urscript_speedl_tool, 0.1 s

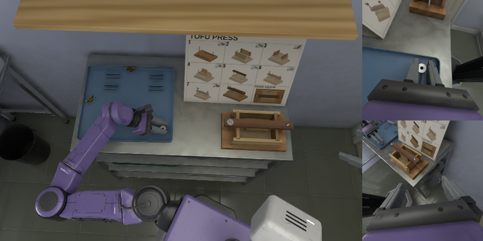R 540 840 226, -56 64 53, 69 0 72, 94. L -77 1008 342, 74 68 -2, -4 0 -100, 23. Base. Camera 1048, -1 94 35, 100 1 0

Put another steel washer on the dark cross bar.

speedl(in_tool([0.000, 0.000, 0.000, 0.00, 0.00, 0.00]), a=5) # right
rq_move(0) # right
speedl(in_tool([0.216, -0.005, -0.017, 0.00, 0.00, 0.00]), a=5) # left
rq_move(255) # left
set_base([0.000, 0.000, 0.00])
